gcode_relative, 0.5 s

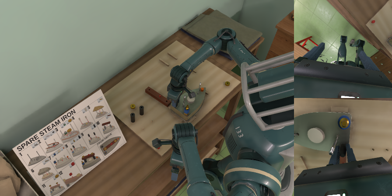R 403 -218 76, 0 -1 -100, 21 98 -1, 21. L 300 186 266, 0 0 -100, 0 -100 0, 110. Base. Camera 245 739 1361, 18 -58 -79, -95 -31 0

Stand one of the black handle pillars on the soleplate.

T1 G91 G1 X-0.2 Y0.1 Z-1.8 A0.0 B-0.2 C-0.1 S35.7
